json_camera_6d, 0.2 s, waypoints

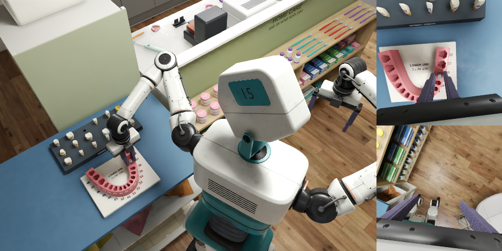R 524 -19 1180, 4 61 79, 84 41 -35, 128. L -253 152 1355, 4 61 79, 75 -54 38, 25. Base. Camera 1235, -4 -61 -79
{"right": {"position": [0.524, -0.019, 1.180], "rotation": [0.539, -0.679, 0.498, 0.841, 0.409, -0.354], "gripper": 0.128}, "left": {"position": [-0.253, 0.152, 1.355], "rotation": [-0.665, -0.578, 0.472, 0.746, -0.545, 0.383], "gripper": 0.025}, "base": [0.000, 0.000, 0.000]}

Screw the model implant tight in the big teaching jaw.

{"right": {"position": [0.524, -0.019, 1.180], "rotation": [0.539, -0.679, 0.498, 0.841, 0.409, -0.354], "gripper": 0.128}, "left": {"position": [-0.252, 0.152, 1.355], "rotation": [-0.928, -0.279, 0.247, 0.372, -0.745, 0.554], "gripper": 0.025}, "base": [0.000, 0.000, 0.000]}
